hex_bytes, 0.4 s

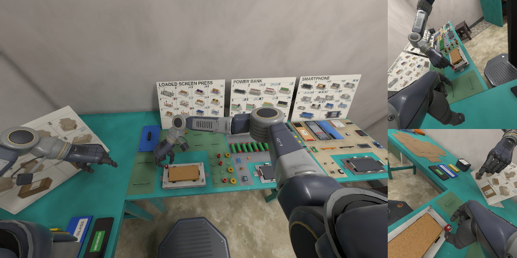R -133 588 284, 6 99 -16, -93 0 -37, 16, tips 15 26 124, 15 69 125, 6 44 70, -10 41 64, -22 40 58. L -365 499 222, 1 100 1, -97 1 -25, 51, tips 15 -2 124, 15 -92 126, 6 -44 74, -10 -40 66, -21 -39 59. Base. Camera 667, 0 76 65, 100 0 0

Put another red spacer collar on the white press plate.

A084DC7AF780811B00D338037F780D8008008008007FE81280080280D8008008008027FA7FE80080080078A800800800800800800800800800800800800800800800800800800
